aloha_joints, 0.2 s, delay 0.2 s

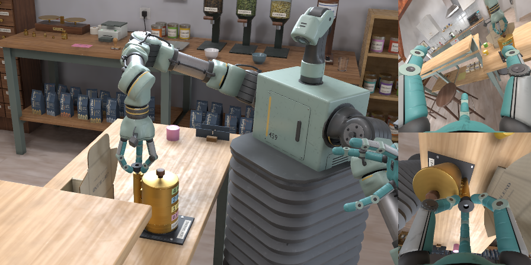R joints 113 33 -105 100 -103 103 -84, 492 -154 184, 0 0 -100, 43 -90 0, 25, tips 0 -18 146, 19 11 146, -19 12 146. L joints 18 44 77 144 -101 120 -120, 269 339 344, 80 -60 -7, -60 -80 -4, 142, tips 0 82 147, 71 -41 147, -71 -41 147. Torso joints 351. Base. Camera 1044 875 801, -54 -74 -40, -82 58 4
[0.319, 0.767, 1.344, 2.512, -1.768, 2.092, -2.098, 1.00, 0.000, 0.082, 0.147, 0.071, -0.041, 0.147, -0.071, -0.041, 0.147, 1.980, 0.573, -1.832, 1.745, -1.802, 1.793, -1.458, 0.18, 0.000, -0.018, 0.146, 0.019, 0.011, 0.146, -0.019, 0.012, 0.146, 0.351, 0.000, 0.000, 0.000]

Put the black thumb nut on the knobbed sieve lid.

[0.319, 0.767, 1.345, 2.511, -1.767, 2.092, -2.099, 1.00, 0.000, 0.082, 0.147, 0.071, -0.041, 0.147, -0.071, -0.041, 0.147, 1.931, 0.578, -1.762, 1.737, -1.867, 1.856, -0.442, 0.07, 0.000, -0.007, 0.141, 0.005, 0.004, 0.140, -0.005, 0.001, 0.139, 0.351, 0.000, 0.000, 0.000]
